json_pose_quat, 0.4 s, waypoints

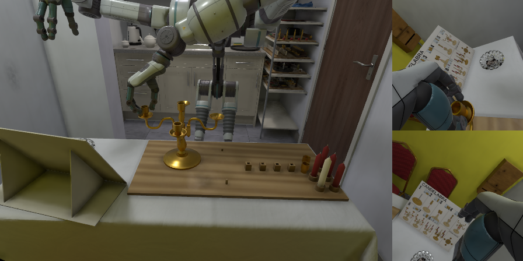R 604 -510 486, 0 0 -100, 100 0 0, 119, tips 21 -14 152, 30 130 154, 6 130 155. L 638 -217 239, -1 4 -100, -59 80 4, 30, tips 21 -33 153, 34 -83 154, 9 -83 155. Base. Camera 1419 96 565, -88 -14 -46, -16 99 1
{"right": {"position": [0.604, -0.510, 0.486], "rotation": [0.001, -0.707, -0.707, 0.001], "gripper": 0.119, "thumb": [0.021, -0.014, 0.152], "index": [0.030, 0.130, 0.154], "middle": [0.006, 0.130, 0.155]}, "left": {"position": [0.638, -0.217, 0.239], "rotation": [0.001, -0.313, 0.950, 0.019], "gripper": 0.030, "thumb": [0.021, -0.033, 0.153], "index": [0.034, -0.083, 0.154], "middle": [0.009, -0.083, 0.155]}, "base": [0.000, 0.000, 0.000]}

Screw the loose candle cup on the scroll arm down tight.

{"right": {"position": [0.604, -0.509, 0.486]}, "left": {"position": [0.639, -0.218, 0.239], "rotation": [0.008, -0.580, 0.815, 0.017], "index": [0.033, -0.083, 0.155]}}
